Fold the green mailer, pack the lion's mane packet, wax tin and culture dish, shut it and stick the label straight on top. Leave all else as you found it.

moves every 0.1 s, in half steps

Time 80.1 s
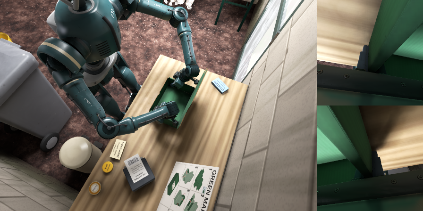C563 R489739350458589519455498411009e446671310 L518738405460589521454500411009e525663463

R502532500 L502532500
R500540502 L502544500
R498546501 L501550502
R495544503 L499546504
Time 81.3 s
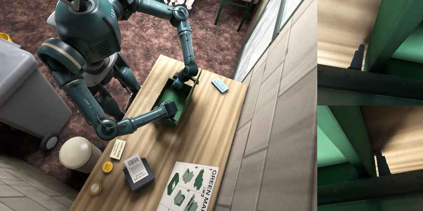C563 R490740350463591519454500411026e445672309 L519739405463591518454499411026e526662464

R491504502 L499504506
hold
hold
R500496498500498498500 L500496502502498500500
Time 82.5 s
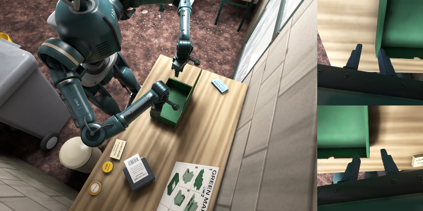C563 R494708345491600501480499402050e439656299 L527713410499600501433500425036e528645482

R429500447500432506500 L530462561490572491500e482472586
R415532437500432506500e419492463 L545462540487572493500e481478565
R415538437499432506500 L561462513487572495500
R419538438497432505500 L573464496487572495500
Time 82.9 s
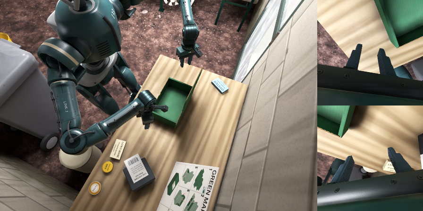C563 R476714332487599496529500404076e424653292 L538705417502600490405499469036e525640496

R417540437497432505500 L575470488486572497500
R419538436497430503500 L577468482484572498500
R421538437495432503500 L573470481485572500500
R421538438495432505500 L570470483485572500500
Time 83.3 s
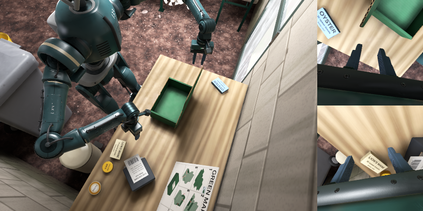C563 R459722319488599488571500429076e405651289 L553698413495598480402499520036e525640494

R421536438495432505500 L566470484485568502500
R421536437495432503500 L542482490489544501500
R428534442494436500500 L516494496
R452522463496458501500 L502500500500504498500
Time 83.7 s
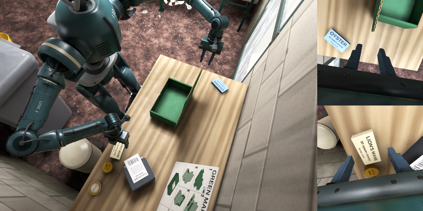C563 R443729306493598480595500469076e385646290 L561694411488596476411500545036e527641488

Le500490502
R500500498
R502500500500500500500 L500502500
R500500500
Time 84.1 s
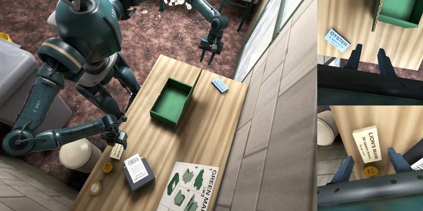C563 R442729306494598480596500472076e382646290 L561694411488597477411500545036e527639488

hold
hold
hold
L500502502
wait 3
R497528495
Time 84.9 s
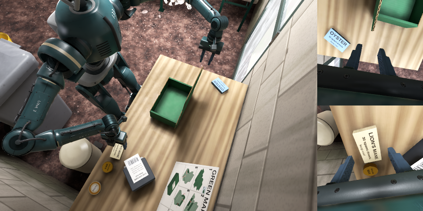C563 R442729306494598480596501472076e382646290 L561695412488597477411500545036e527640488

R497554489
R495560486
R497548489
R498532493
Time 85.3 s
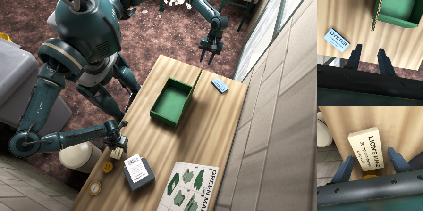C563 R441740303493598480596501472076e385649290 L561695412488597477411500545036e527640488

R499520498
hold
R500504500
hold
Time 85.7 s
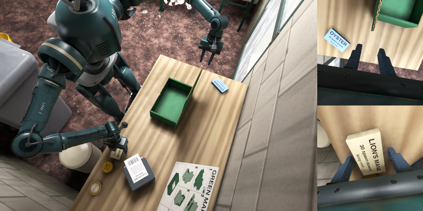C563 R441742303494598480596501472076e385650290 L561695412488597477411500545036e527640488

R500500500500500500496
hold
R500498500500500500496
hold
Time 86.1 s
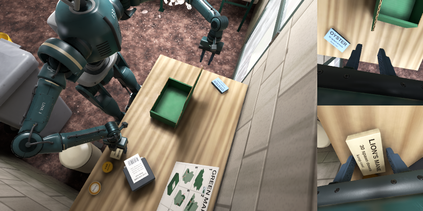C563 R441742303493598480596501472069e385650290 L561695412488597477411500545036e527640488

R500500498500500500496
hold
R500500500500500500496
hold
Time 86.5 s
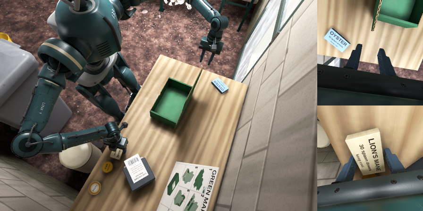C563 R441742303494598480596501472061e385650290 L561695412488597477411500545036e527640488

R500500500500500500496
hold
R500500500500502500496
hold
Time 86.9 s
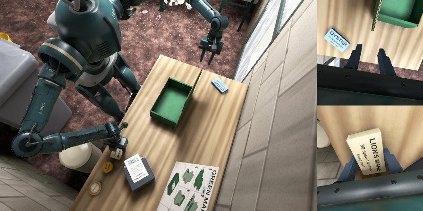C563 R441742303493598480596501471055e385650290 L561695412488597477411500545036e527640488

R500500500500500500500
hold
R500500500500500500496
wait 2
R503452503500490500500
R512408511500478500500
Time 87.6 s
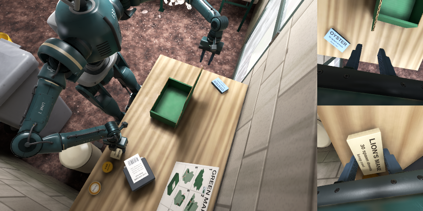C563 R442739303494598480596501474054e384648290 L561695412488597477411500545036e527640488

R539410535498466500500
R567440560498456500500e557506488
R586466576500452500500
R589478579500452500500
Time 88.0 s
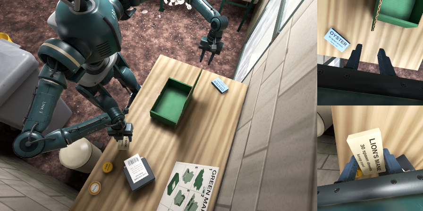C563 R452725312499598479600500498054e393648289 L561695412488597477411500545036e527640488

R588484582500454500500 L500500500
R592484583500454500500
R593484581500454500500
R593482581500452498500e611506524
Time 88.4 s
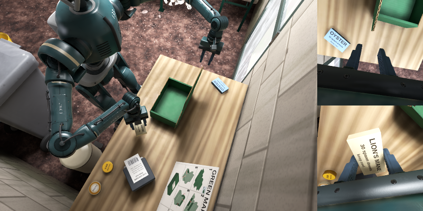C563 R474722331506598480594501535054e417654290 L561695412488597477411500545036e527640488

R590482583500452498500
R590482583500454498500
R589484580500454500500
R591482581500454500500
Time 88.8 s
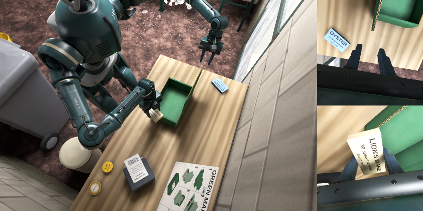C563 R493718348513598484576501565054e440654299 L561695412488597477411500545036e527640488

R588484582500454498500
R587488580500454498500
R579512572500460498500
R565544560500468498500
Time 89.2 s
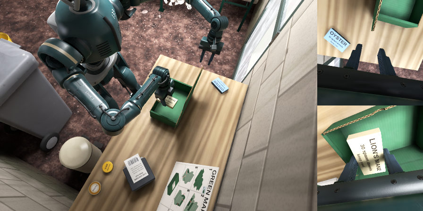C563 R511717365517598489552501586054e456654312 L561695412488597477411500545036e527640488

R537584534500482498500
R514606512
R500596500e496542516
R497570497
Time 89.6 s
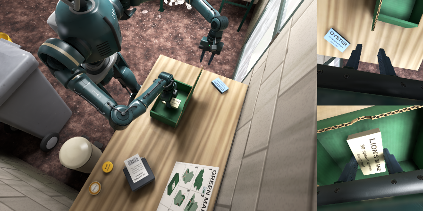C563 R516735369518598490544501590054e459663319 L561695412488597477411500545036e527640488

R499542498
R498528500
R500514500
R500506500500500500514
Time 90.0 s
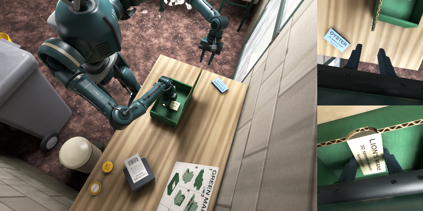C563 R516742369518598490544501590055e459666320 L561695412488597477411500545036e527640488

hold
hold
hold
R499492498
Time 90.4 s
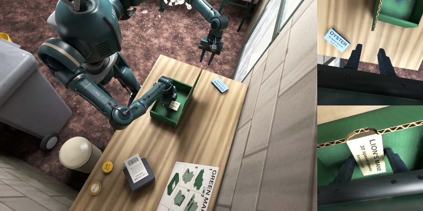C563 R516742369518598490544501590068e459666320 L561695412488597477411500545036e527640488

R499450498
R500402498500500500506
R497378497500502500500
R486384488501504502500
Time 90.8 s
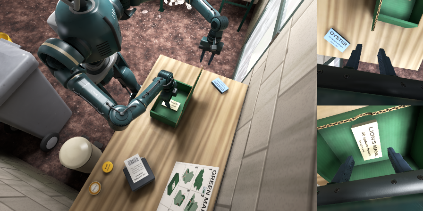C563 R516726369519598490545500589074e459658316 L561695412488597477411500545036e527640488

R459418459501514504500
R431458429503524505500
R415490412503528505500e418484425
R412500407503528505500
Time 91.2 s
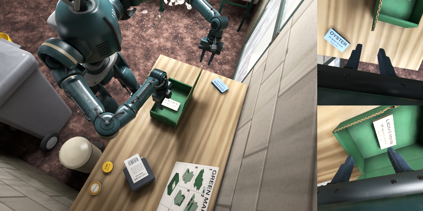C563 R504714357515598490557500582074e448652304 L561695412488597477411500545036e527640488

R412504409502528507500
R412504409504528507500
R412504409505528505500
R414504410503528505500
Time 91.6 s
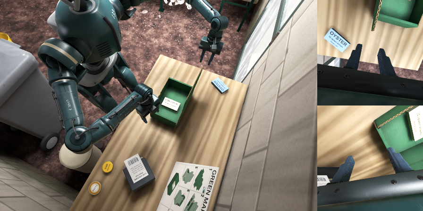C563 R487714340510599490571500571074e425650292 L561695412488597477411500545036e527640488

R414504410503530505500
R416504410505528503500
R414504410505528503500
R413502412503528503500
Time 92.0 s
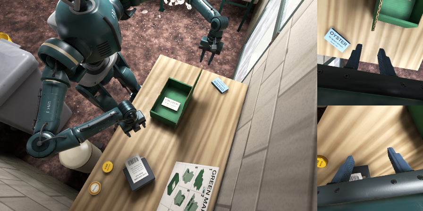C563 R466715318505600492585500552074e398646288 L561695412488597477411500545036e527640488

R416502410503528503500
R416502410505528503500
R416504410505528503500
R417504411503528503500
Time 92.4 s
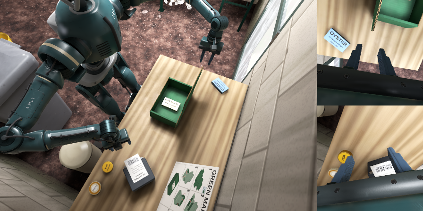C563 R448716300502600495594500534074e375640292 L561695412488597477411500545036e527640488

R416506410503528503500
R421516414506528501500
R444554438506528501500
R467586467506528501500
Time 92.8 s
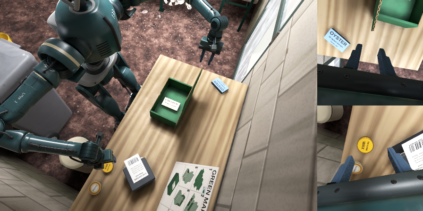C563 R432721283500600499599500513074e364636297 L560695412488597477411500545036e527640488

R488568489
R497526497500506500500
hold
hold
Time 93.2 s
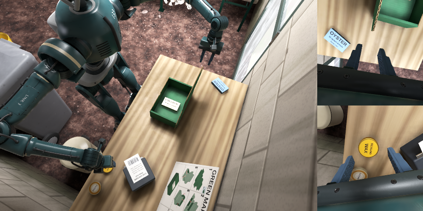C563 R430729282500600500600500506074e366637296 L561695412488597477411500545036e527640488

R499528498
R496554493
R497560495
R499548498
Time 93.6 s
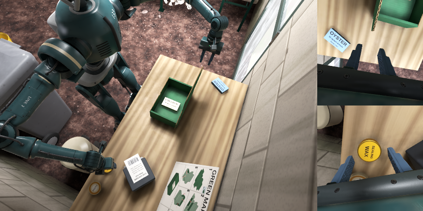C563 R429738281499600500600501506074e370640295 L561695412488597477411500545036e527640488

R500534500
R500520502
R500508500
hold
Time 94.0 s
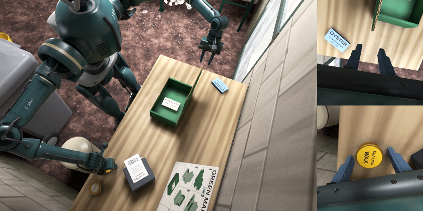C563 R429743281499600500600501506074e372641294 L561695412488597477411500545036e527640488

hold
R500500500500500500496
hold
hold
R500500500500500500496
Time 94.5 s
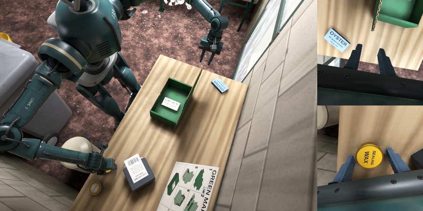C563 R429743281499600500600501506070e372641294 L561695412488597477411500545036e527640488

hold
R500500500500500500496
hold
R500500500500500500496
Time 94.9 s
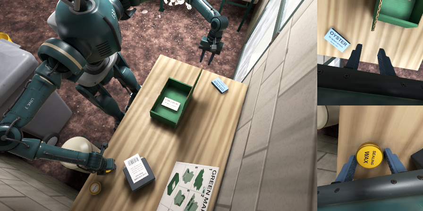C563 R429743281499600500600501506062e372641294 L561695412488597477411500545036e527640488

hold
R500500500500500500496
hold
R500500500500500500496
hold
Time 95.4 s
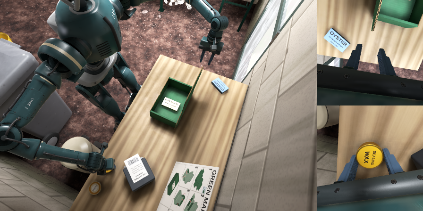C563 R429743281499600500600501506055e372641294 L561695412488597477411500545036e527640488

hold
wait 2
R500450500500504500500
R502400500500506500500
R505376505500510500500
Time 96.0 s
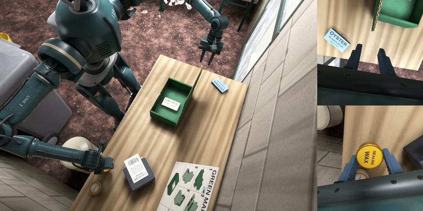C563 R430733281500600500600500504055e368638296 L561695412488597477411500545036e527640488

R514384516500512500500
R541420541502514500500e498508500 Le498500500
R570456567502514500500e536520478
R586480582501514502500
